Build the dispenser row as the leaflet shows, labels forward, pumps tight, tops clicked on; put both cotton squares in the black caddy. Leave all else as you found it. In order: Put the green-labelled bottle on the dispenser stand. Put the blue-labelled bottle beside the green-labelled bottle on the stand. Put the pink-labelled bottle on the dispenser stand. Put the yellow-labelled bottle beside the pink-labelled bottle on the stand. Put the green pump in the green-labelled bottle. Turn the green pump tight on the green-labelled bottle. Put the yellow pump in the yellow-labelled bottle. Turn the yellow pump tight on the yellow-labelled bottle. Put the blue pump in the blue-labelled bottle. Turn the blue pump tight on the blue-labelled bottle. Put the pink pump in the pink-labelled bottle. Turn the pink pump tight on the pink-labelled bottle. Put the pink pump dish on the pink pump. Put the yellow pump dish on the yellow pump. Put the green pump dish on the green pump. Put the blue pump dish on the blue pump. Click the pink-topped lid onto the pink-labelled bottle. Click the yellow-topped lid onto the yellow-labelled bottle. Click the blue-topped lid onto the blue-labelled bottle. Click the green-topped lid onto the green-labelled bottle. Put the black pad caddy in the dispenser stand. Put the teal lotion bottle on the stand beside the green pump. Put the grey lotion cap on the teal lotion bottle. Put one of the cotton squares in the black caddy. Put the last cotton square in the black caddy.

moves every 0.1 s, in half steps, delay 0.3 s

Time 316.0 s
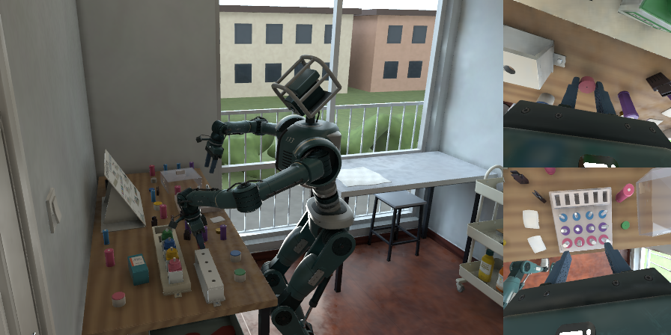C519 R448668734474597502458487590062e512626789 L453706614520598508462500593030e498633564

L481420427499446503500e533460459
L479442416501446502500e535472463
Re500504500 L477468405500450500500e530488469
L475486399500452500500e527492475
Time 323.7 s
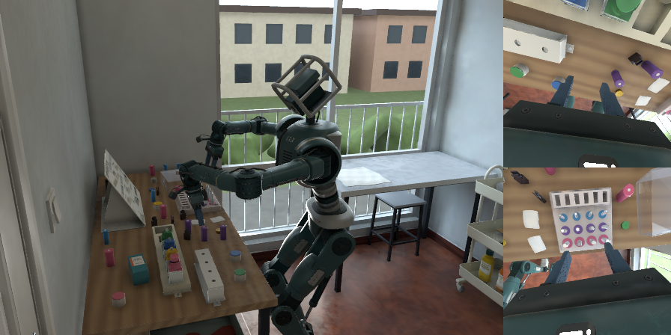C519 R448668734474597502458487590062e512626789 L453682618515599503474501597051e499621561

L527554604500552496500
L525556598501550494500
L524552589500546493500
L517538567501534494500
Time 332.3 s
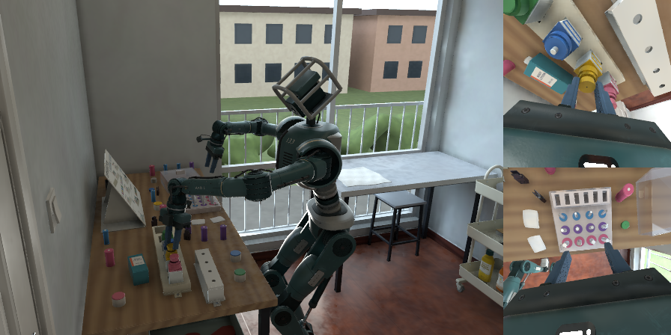C519 R449668734474597502458487590062e511627789 L431687575486597482581500441030e505620553

L499514498
L501504497
L502494499
L500490500
L500488500
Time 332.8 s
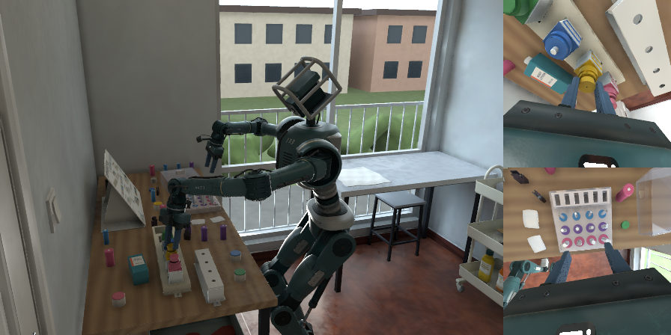C519 R448668734474597502458487590062e511627789 L431687575486597482581500441030e505619553

L501492502
hold
hold
L500504500
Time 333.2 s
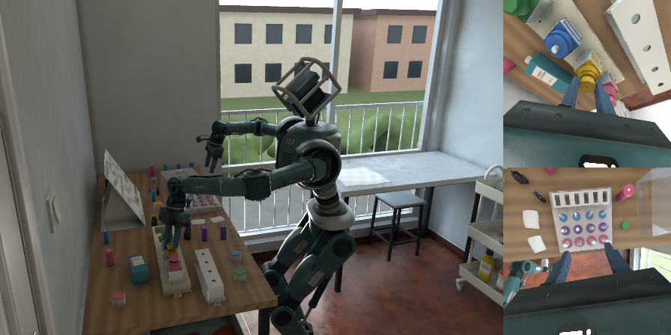C519 R448668734474597502458487590062e511627789 L431686575487597482581500441030e506619553

L500508500
L500510500
L500508500
L500506500
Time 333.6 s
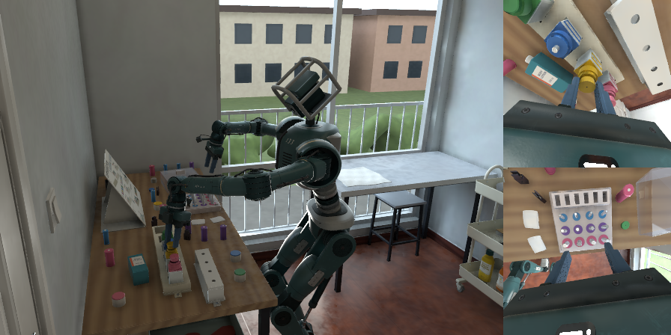C519 R448668734474597502458487590062e511627789 L431686575487597482581500441030e506619553

L500502500500500500511
hold
hold
hold
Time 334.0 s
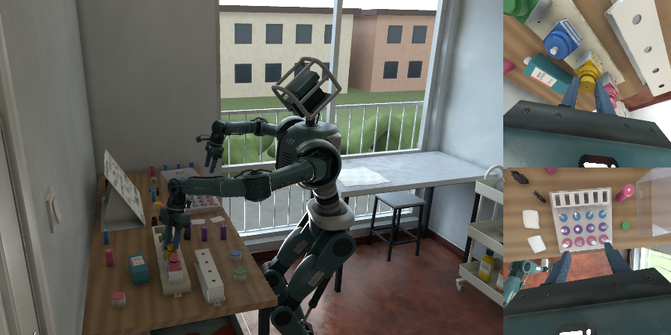C519 R448668734474597502458487590062e511627789 L431687575487597482581500441030e506619553

L500500500
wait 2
R493500514503490498488 L500492500
R484500530505478497500 L502482499501496502500
R472500552509462492500 L510470501503482505500
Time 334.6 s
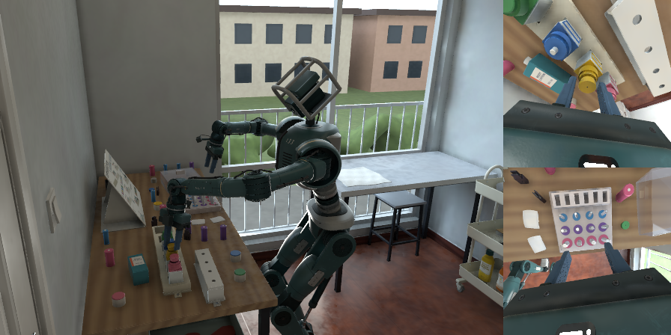C519 R448668734474597502458487590062e511627789 L431687575487597482581500441041e506620553

R461502573512448490500 L522464500507464507500
R455504584511438488500 L535468499512444511500
R454510587511432488500 L546476497515428516500e539492465
R461530575511430488500 L551480498519416519500e547494462
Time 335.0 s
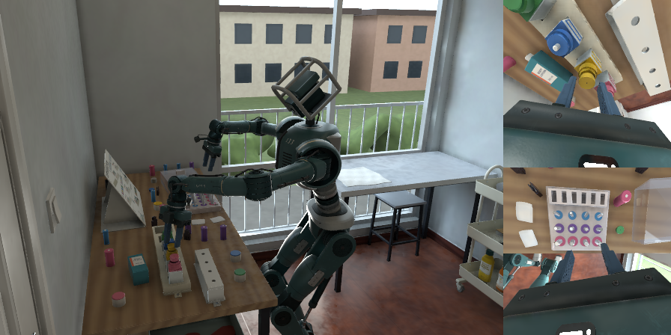C519 R445668740477597502444485581050e512627789 L432684575486597482584502446041e507618552

R466554562511430488500 L554482498522408519500e551494465
R473580551508426487500e479524485 L557482499523408516500
R480592539506428487500e477516484 L554482498521414515500e549500468
R486594533505432490500 L551482498521414515500
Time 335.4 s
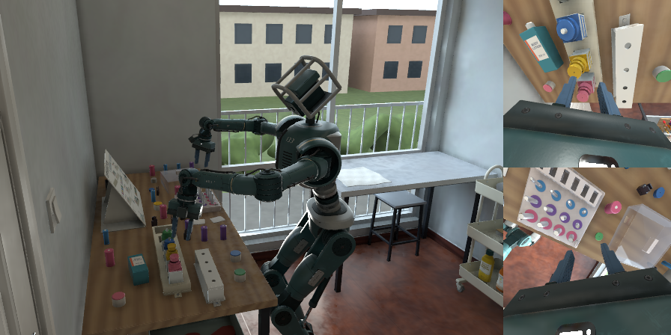C519 R435671758486599500411488544050e511626788 L441678575483597485598517494041e515616545

R487590528503438491500 L551486498523414514500
R490564521503454493500 L549482499525416513500
R493542514502472496500 L551484498525420513500
R496518505502488499500 L538488499520440509500
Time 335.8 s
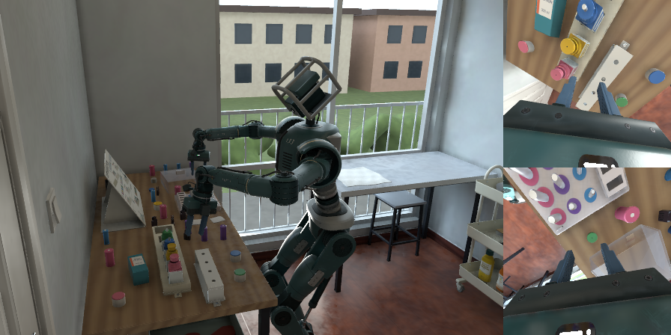C519 R431690768496600500400496492050e506631784 L453674574479597489577524560041e527616538

R498508501 L522492500512462504500
R498502501500500500500 L510496501506482501500
hold
hold
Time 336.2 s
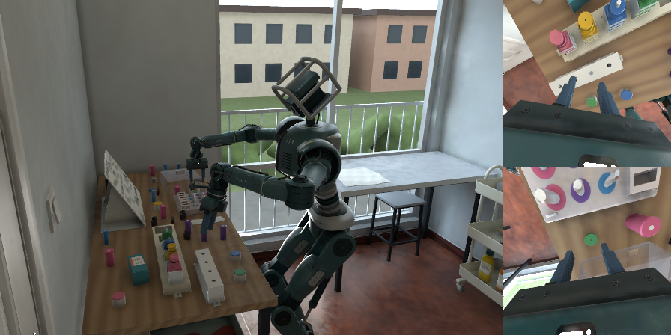C519 R429699771500600500405500469050e502635781 L463670574475596492531515594041e538617533

R500500500
hold
R500506500
R499514498
R495528496500498500500
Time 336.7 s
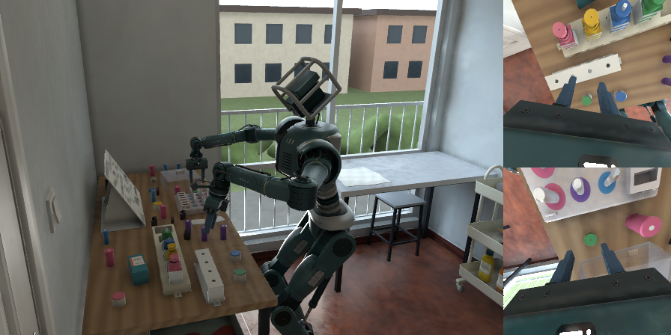C519 R429700771500600500405500469050e502635781 L464670574475597493523513596041e539618533

R491538494500496500500
R492540495
R493540497
R496536498
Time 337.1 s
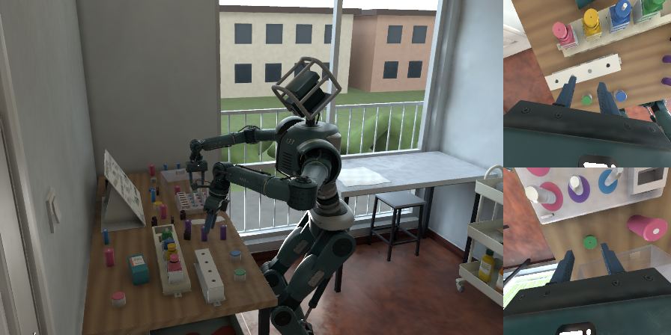C519 R428704771500600500405500468050e502636780 L464670574475597493523513596041e539617533

R499530498
R500522500
R500512500
R500506500
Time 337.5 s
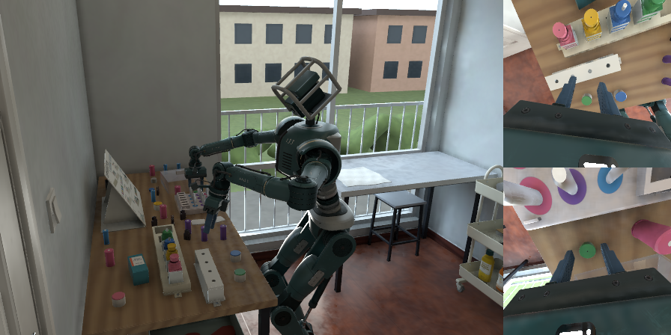C519 R427711770500600500405500467050e499639777 L464670574475597493523513596041e539617533

hold
hold
hold
R500498500500498500465
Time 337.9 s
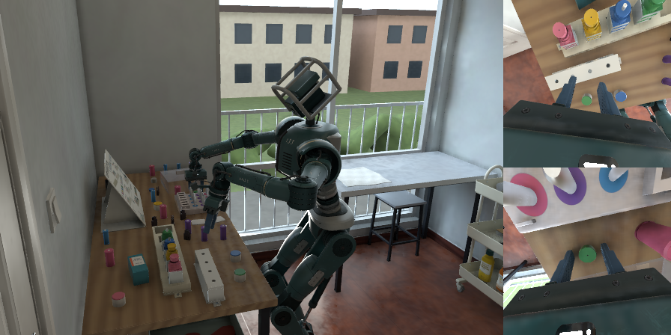C519 R427715770500600500405500467050e499641777 L464670574475597493523513596041e539617533

hold
hold
hold
hold
hold
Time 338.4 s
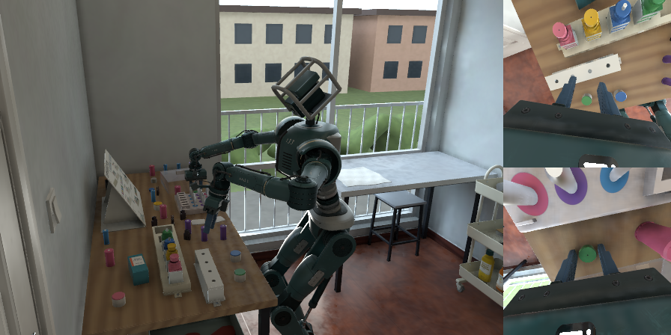C519 R427715770500600500406500467034e499641777 L464670574475597493523513596041e539617533

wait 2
R500492500
R500480500
R500458500
R500438500
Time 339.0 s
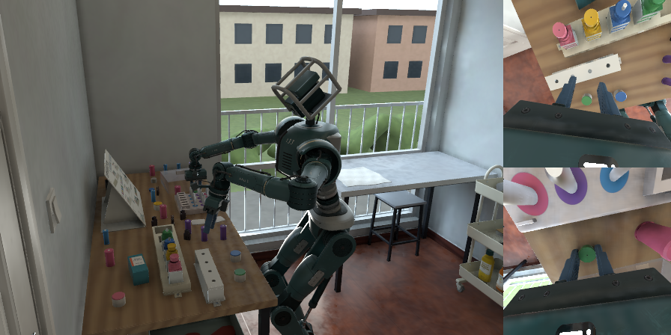C519 R427714770500600500406500467029e499641777 L464670574475597493523513596041e539617533

R500420500
R498406501
R500402500
R500408500
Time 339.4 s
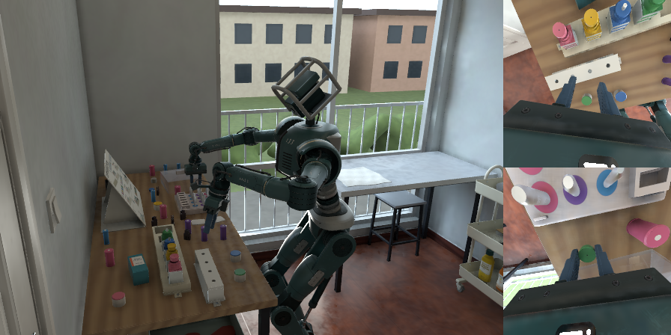C519 R427704770500600500406500467029e500637779 L464670574475597493523513596041e539617533

R500430500
R500456500
R500480500
R500494500
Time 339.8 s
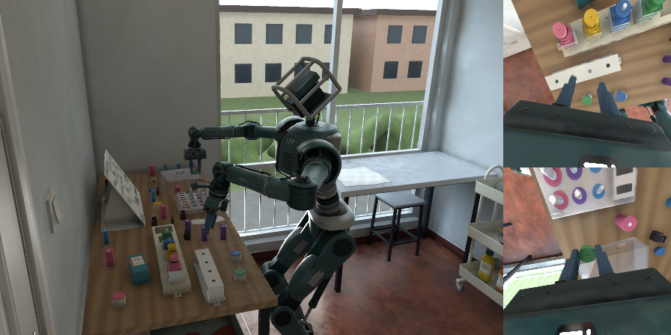C519 R427686770500600500406500467029e501630781 L464670574475597493523513596041e539617533

hold
hold
B500499503
B499497510
B498494521
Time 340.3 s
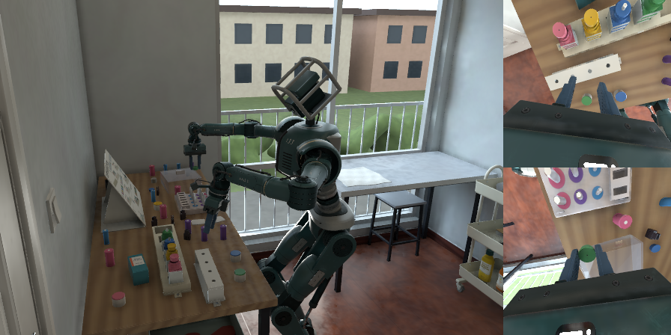C519 R427680770500600500406500467029e501628781 L464670574475597493523513596041e539617533

B498490532
B498487542
B497484552
B496482559
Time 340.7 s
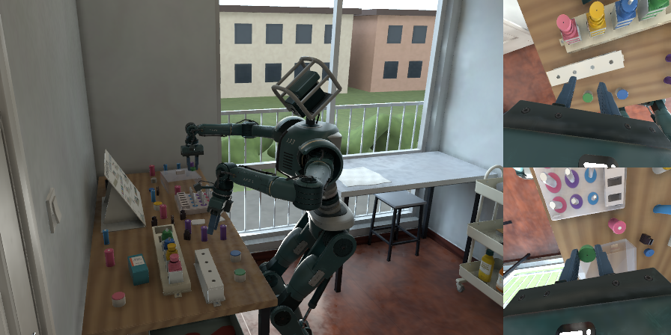C519 R424680767500600500407500464029e498628781 L467670572475597492520513597041e543617533

L502500499 B496480566
B496478571
B496477576
B496476579
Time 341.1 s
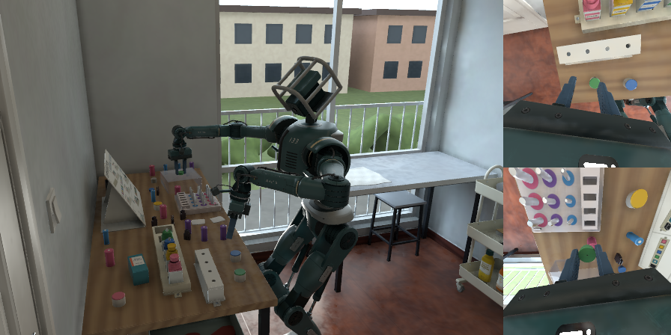C519 R409680748500600500415500448029e481628775 L486670564477596488503513599041e564617538

B496476579
B496477577
B496477575
B496479570
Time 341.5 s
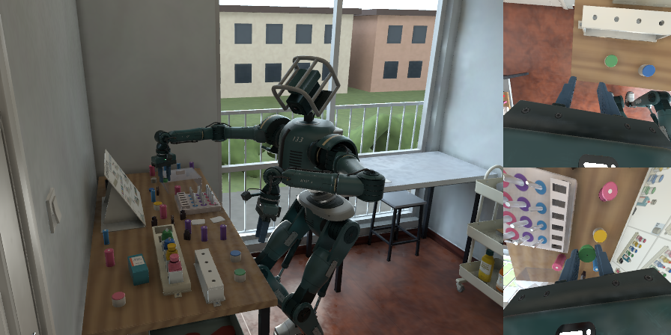C519 R394680719500600500429500430029e459628763 L512670558480596483480513597041e593618550

B496480565
B497483557
B497485550
B498488540
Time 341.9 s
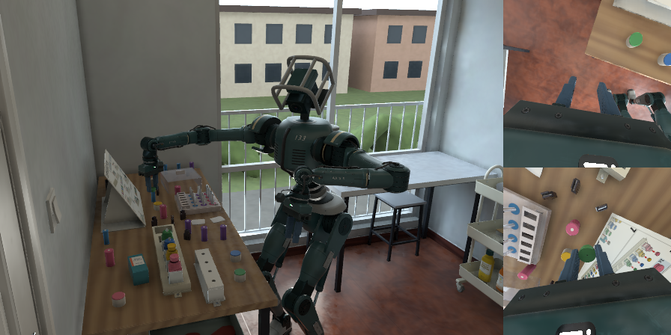C519 R387680690500600500446500416029e440628746 L537670558484596479459513590041e619618569

B498491529
B499494519
B499497509
hold
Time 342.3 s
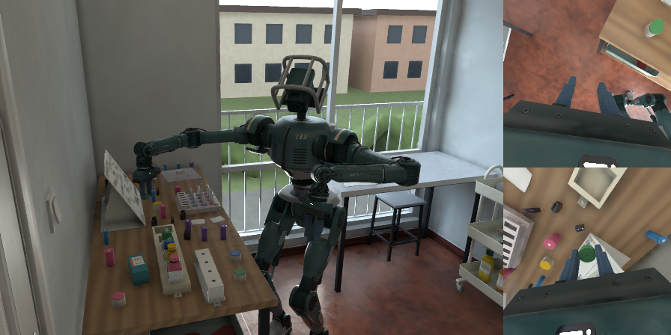C519 R386680670500600500459500409029e430628732 L553670561488596477447513584041e633618585

hold
hold
hold
R509500485500512500500
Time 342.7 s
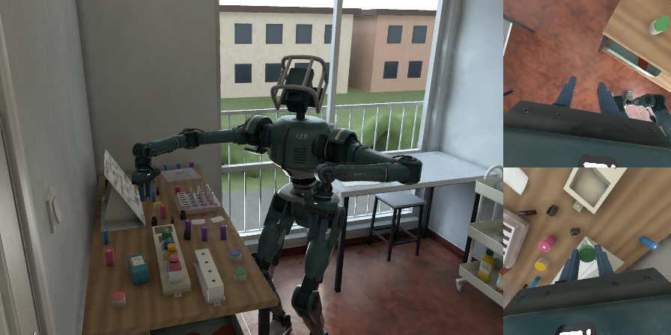C519 R386680667500600500461500408029e428628729 L556670562488596477445513582041e636618589

R522500464500526500500
R542498437500546500500
R557498415500564500500
R563498402500574500500
R564498397500576500500
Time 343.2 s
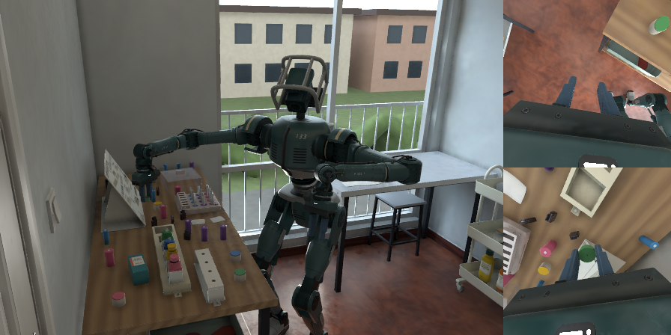C519 R388680663500600500452500412029e428629727 L556670562488597477445513582041e636618589

R567498397497578499500
R567498397497578499500
R565498401500576500500
R564498404500574500500
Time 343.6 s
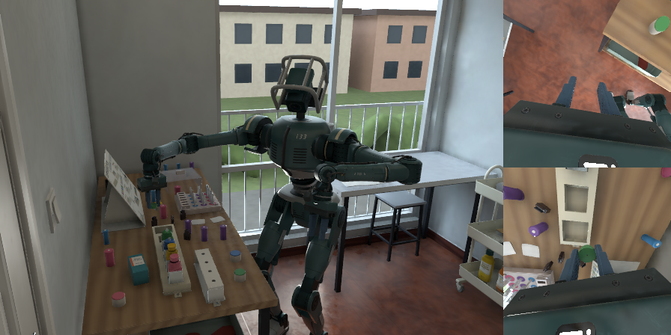C519 R401679643500600501415500447029e429631713 L556670562488597477445513582041e636618589

R552498421498560501500
R537500443498544501500
R518504469500524500500
R507504488500510500500
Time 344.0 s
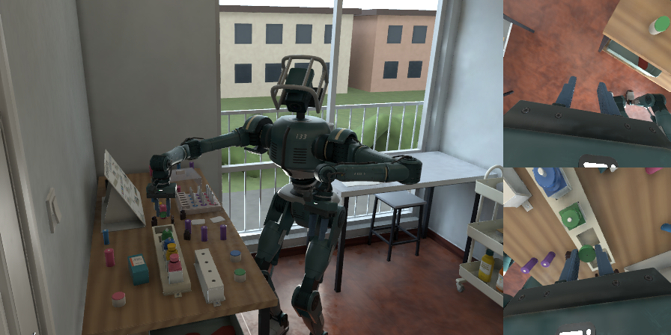C519 R416679622500600501400500501029e434631694 L556670562488597477445513582041e636618589

hold
R498504501
R500504500
hold
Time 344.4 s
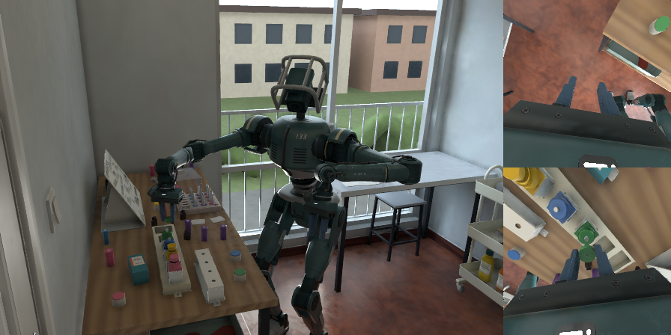C519 R421679613500600500403500523029e438631686 L556670562488597477445513582041e636618589

hold
hold
R498502497
R497504492
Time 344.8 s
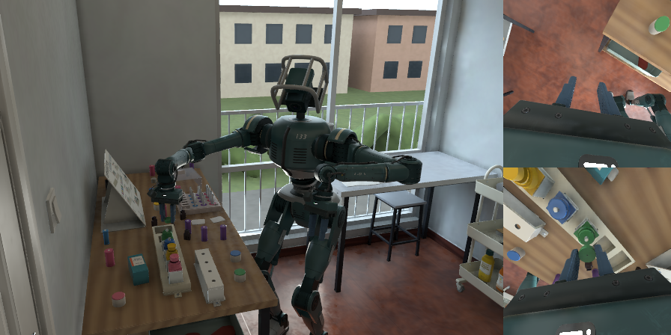C519 R421680614500600500403500523029e438632686 L556670562488597477445513582041e636618589

R497510488
R496514486
R498518489
R498518494
R498516497
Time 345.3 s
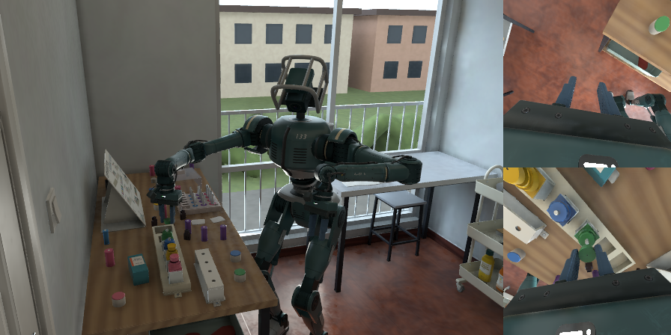C519 R420681612500600500403500523029e439632684 L556670562488597477445513582041e636618589

R499510498500502500500
R500508500500516500500
R500508500500528500500
R500508500500534500500
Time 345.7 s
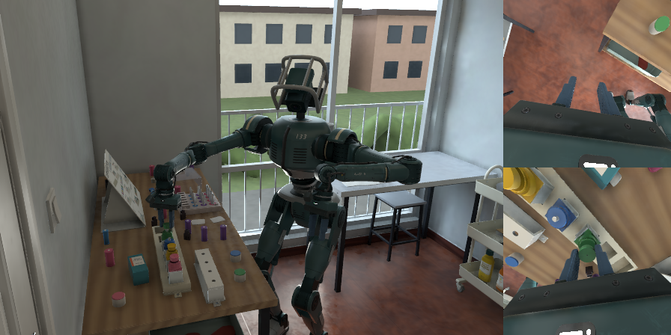C519 R420685610500600500403500523029e441633682 L556670562488597477445513582041e636618589

R501510502500536500500
R501510502499536498500
R500504500499534498500
R500504500500520500500
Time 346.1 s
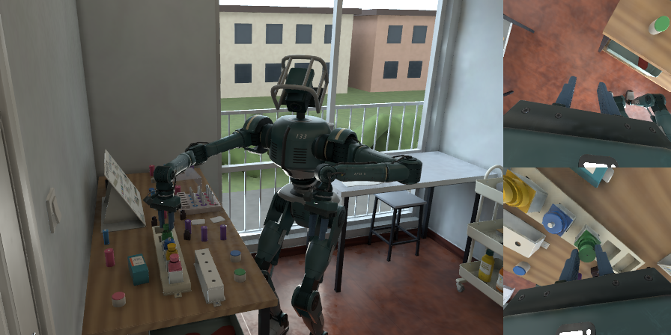C519 R420686610500600500408500540029e441633682 L556670562488596477445513582041e636617589

hold
hold
R502508499
R502512499
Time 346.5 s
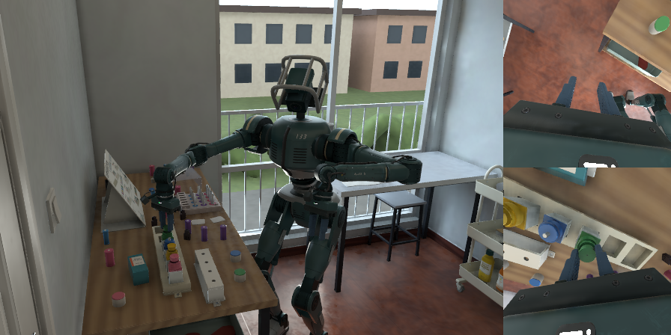C519 R420687610500600500419500559029e441634683 L556670562488596477445513582041e636618589

R501518502
R501524502
R501526502
R503526501
hold
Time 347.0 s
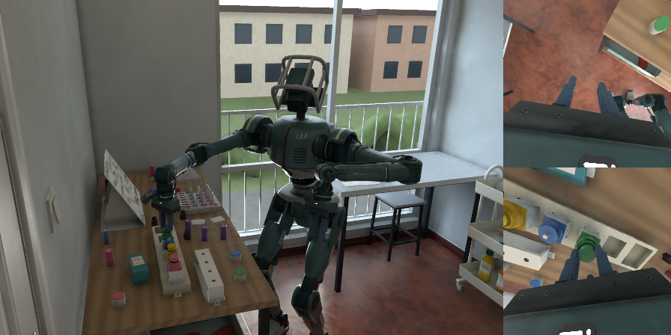C519 R420687610499600499420500559029e441634682 L556670562488596476445513582041e636617589

hold
R501520502
R501514502
R501502502
R501492502
R502488499
R502488499
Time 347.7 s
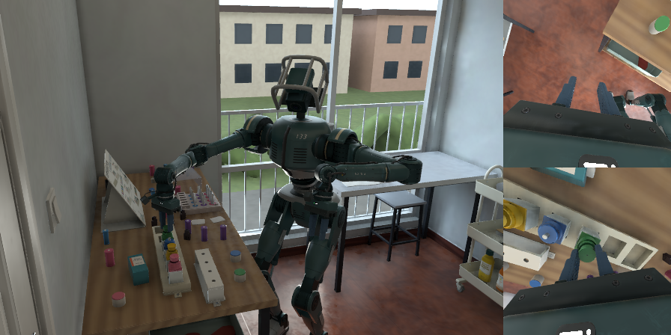C519 R420687610499600500420500559029e441634682 L556670562488596477445513582041e636618589

R502492499
hold
hold
hold
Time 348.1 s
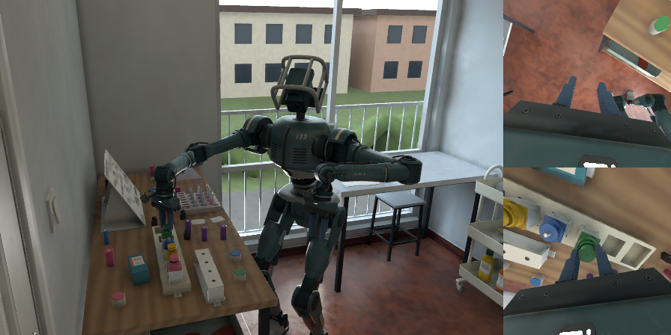C519 R420685610499600500419500559029e441634683 L556670562488597477445513582041e636618589

R500504500
R500508500
R502510499
R502510499
hold
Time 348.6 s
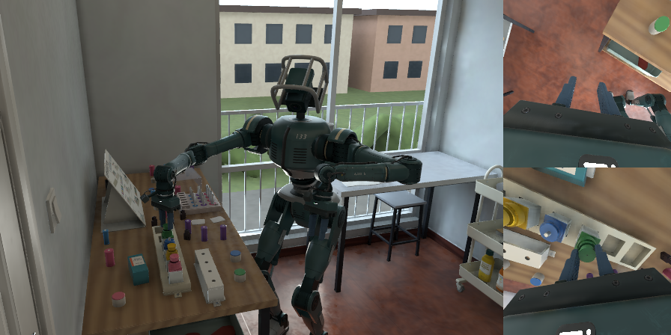C519 R420685610500600500419500559029e441633683 L556670562488596477445513582041e636618589

R500502500499502498511
R500502500
hold
hold
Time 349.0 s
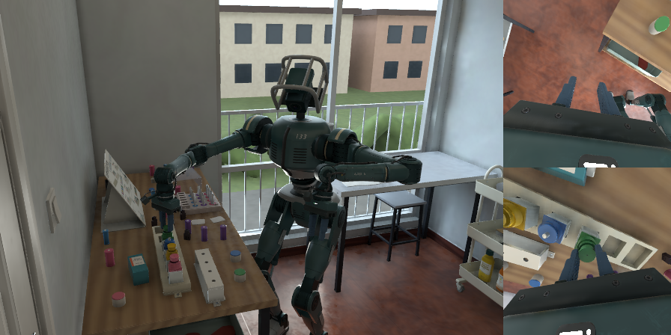C519 R420687610499600500419499559029e441634682 L556670562488597477445513582041e636618589

hold
hold
R500488500
R499476503
R497458509503508501500
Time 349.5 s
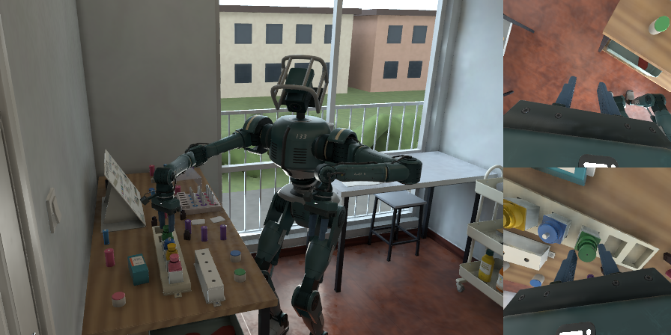C519 R420687610500600500420500560040e441634683 L556670562488597477445513582041e636618589

R493448522504516502510
R484456549504526502500
R475476578507534503500
R467490600508538502500
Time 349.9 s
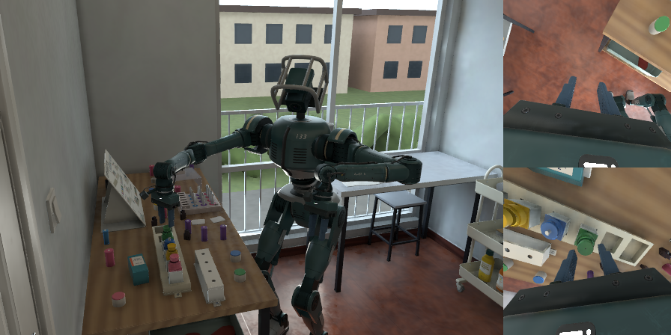C519 R420682611500600501421500561040e440632683 L556670562488597477445513582041e636618589

R463498612507542503500
R462500618508544505500
R462500618508542505500
R461502620509542506500
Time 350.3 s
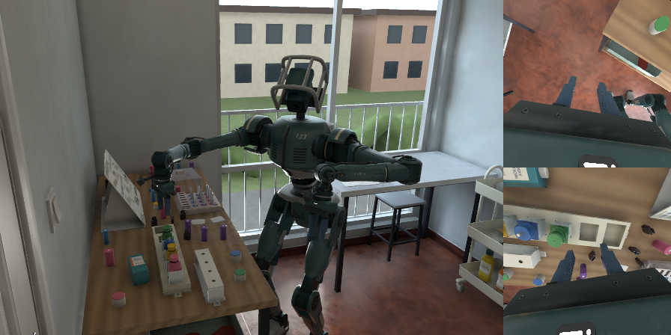C519 R413676630498600506441494580050e433631696 L556670562488597477445513582041e636618589

R460502622507542507500
R461500620507542507500
R462500618507542507500
R460500619507542507500
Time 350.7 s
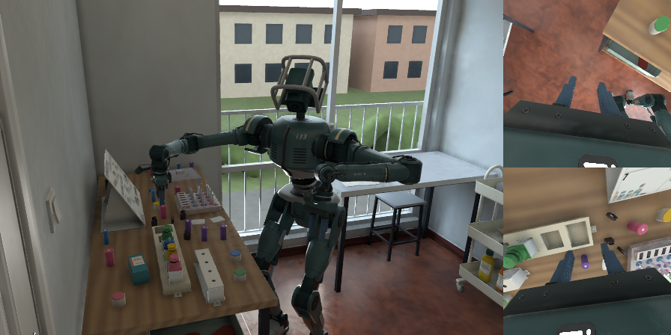C519 R405676655496599512470488595050e428631718 L556670562488597477445513582041e636618589

R462500618507542510500
R462500615505540511500
R464500609505538511500
R464500609505538511500
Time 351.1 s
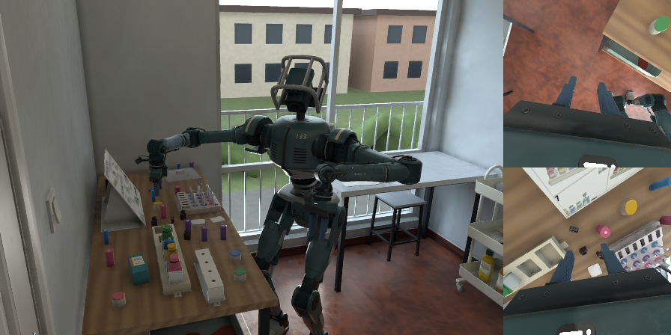C519 R396676681494598518502482598050e429629738 L556670562488597477445513582041e636618589

R464500617505540511500
R462502618506542513500
R462510615506542513500
R462524610504540514500
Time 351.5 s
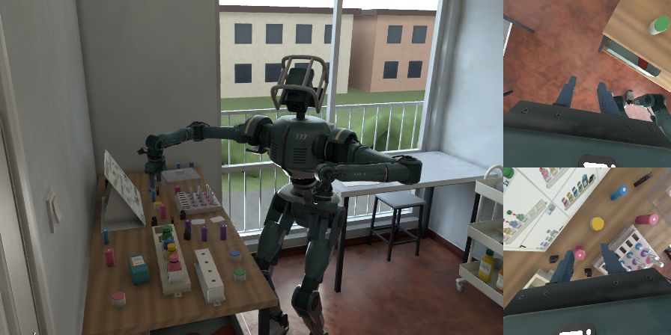C519 R388676706492597523533481593050e433625754 L556670562488597477445513582041e636618589

R464538609505540516500
R466546606504540517500
R466552606504540517500
R466554606504540517500
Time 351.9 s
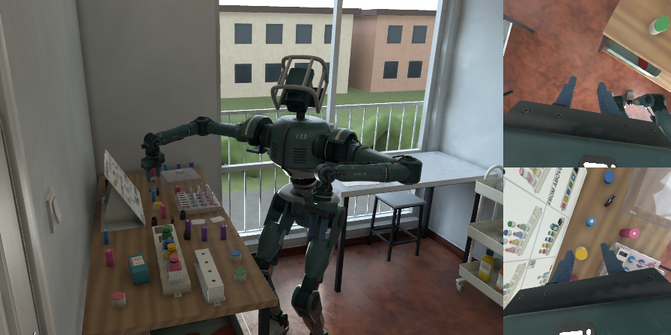C519 R381678728491595529558482579050e439621765 L556670562488597477445513582041e636618589

R466552603502538518500
R469548596502536518500
R473544587504532517500
R477536567503524512500
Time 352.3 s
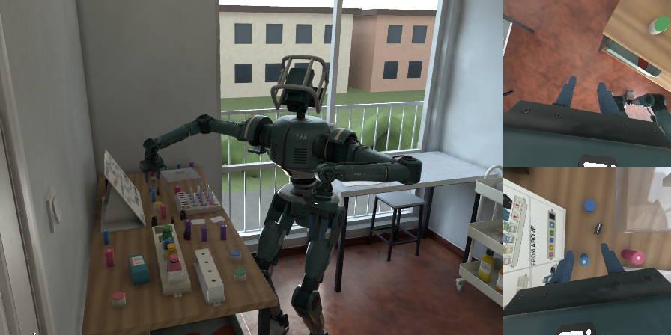C519 R372691754488593535584490554050e442619770 L556670562488597477445513582041e636618589

R483526547501516509500
R492514524500508504500
R498504508
hold
